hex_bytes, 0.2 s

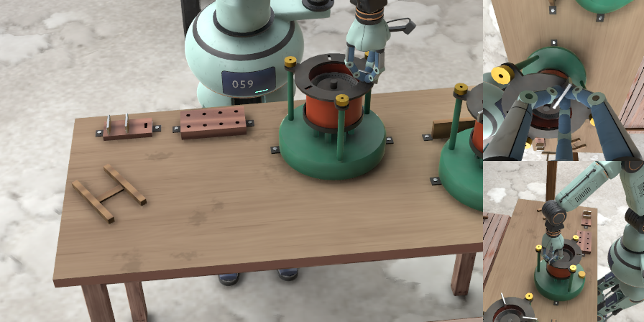R 231 1052 1486, 2 100 2, -43 3 -90, 1, tips 0 -10 147, 5 6 145, -5 6 145. Base. Camera 1289, -3 66 75, 100 5 0

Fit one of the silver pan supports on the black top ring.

7FE7FF835800800800E16800800800800800800800800800800800800
